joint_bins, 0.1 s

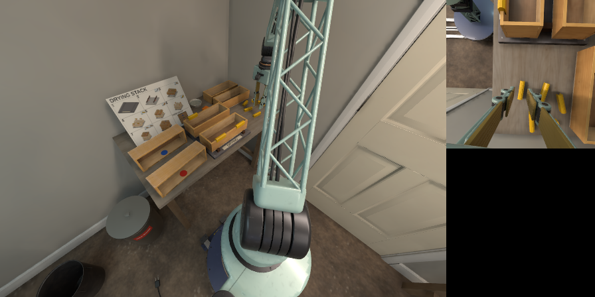R joints 53 41 95 0 45 43, 519 -647 105, -1 2 -100, 99 -11 -2, 36. Torso joints 64. Base. Camera 36 156 690, 47 -45 -76, -69 -72 0

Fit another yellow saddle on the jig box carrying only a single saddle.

128 130 128 129 126 128 53 128 128 128 128
